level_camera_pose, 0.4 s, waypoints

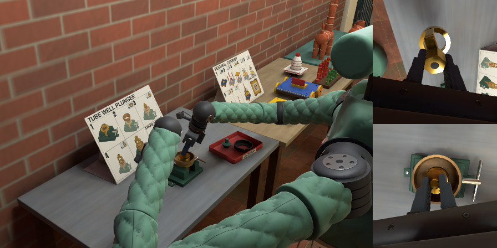R 15 886 1393, -34 94 11, 31 0 95, 15. L -99 767 1031, -27 95 15, -53 -28 80, 29. Camera 1008, 1 48 88, 100 -2 0
R504721598466594511531500595015 L475692508473595515447472580029

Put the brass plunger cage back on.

R504722598467594511531500595043 L475691508473595515447472580000
